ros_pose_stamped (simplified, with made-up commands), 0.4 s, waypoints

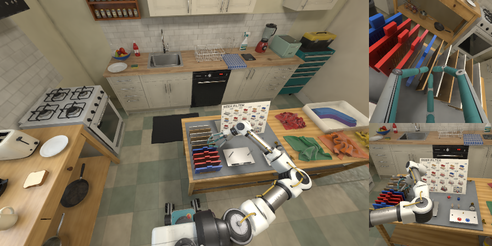R 528 -265 110, 0 70 -71, 100 1 0, 13, tips 0 -13 199, 11 6 200, -11 6 200. Base. Camera 93 -19 991, 60 -6 -80, -11 -99 -1
pose: {position: {x: 0.5279, y: -0.2649, z: 0.1103}, orientation: {x: -0.651, y: -0.656, z: -0.269, w: 0.269}}
gripper: {position: 0.0128}
thumb: {thumb_x: 0.0000, thumb_y: -0.0135, thumb_z: 0.1994}
index: {index_x: 0.0110, index_y: 0.0063, index_z: 0.1998}
middle: {middle_x: -0.0107, middle_y: 0.0060, middle_z: 0.1998}
base: {forward: 0.0000, left: 0.0000, turn_left: 0.000}

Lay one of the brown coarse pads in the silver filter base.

pose: {position: {x: 0.5279, y: -0.2632, z: 0.1087}, orientation: {x: -0.651, y: -0.656, z: -0.269, w: 0.269}}
gripper: {position: 0.0000}
thumb: {thumb_x: 0.0000, thumb_y: -0.0069, thumb_z: 0.1995}
index: {index_x: 0.0046, index_y: 0.0024, index_z: 0.1998}
middle: {middle_x: -0.0043, middle_y: 0.0022, middle_z: 0.1999}
